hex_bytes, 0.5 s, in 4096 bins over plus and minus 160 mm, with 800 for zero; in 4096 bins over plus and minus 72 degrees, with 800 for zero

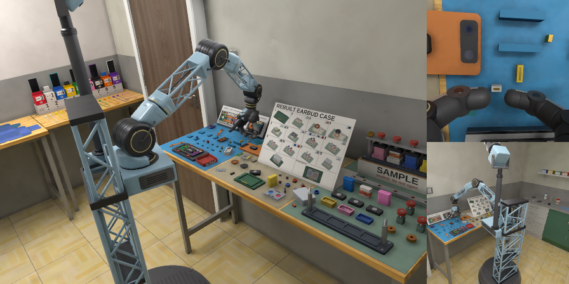R 102 821 1856, -18 98 -6, -61 -6 79, 15, tips 0 -21 158, 30 122 159, 0 18 160, -30 122 159. Camera 851, -5 41 91, 99 12 0

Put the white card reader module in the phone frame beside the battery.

7DE7EF8628038047F2E66800800800800800800800800800800800800
